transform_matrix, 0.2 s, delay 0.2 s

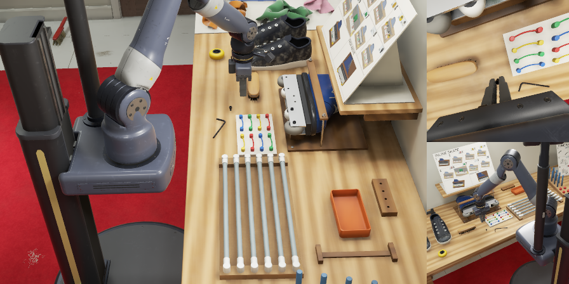R 386 297 75, -1 0 -100, 1 -100 0, 9. Base. Camera 326 -1271 1144, -2 78 -63, 100 0 -4
matrix: 1.000 0.006 -0.005 0.386 0.006 -1.000 -0.004 0.297 -0.005 0.004 -1.000 0.075; gripper: 0.009
base: 0.000 0.000 0.000

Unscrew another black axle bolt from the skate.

matrix: 1.000 -0.013 -0.001 0.380 -0.013 -1.000 -0.006 0.296 -0.001 0.006 -1.000 0.023; gripper: 0.000
